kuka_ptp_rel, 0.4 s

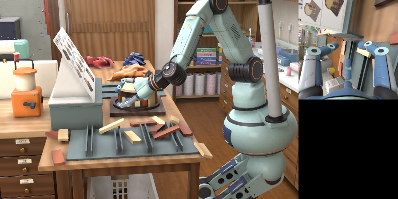R joints -41 22 112 -93 59 -42, 514 202 158, 79 -37 -48, -41 25 -88, 56, tips 0 -36 147, 31 18 146, -31 18 147. Torso joints 180. Base. Camera 464 1737 633, -4 -95 -30, -100 4 0

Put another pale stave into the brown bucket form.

PTP_REL {A1 9.10, A2 -0.87, A3 15.25, A4 -45.45, A5 -4.66, A6 21.56}
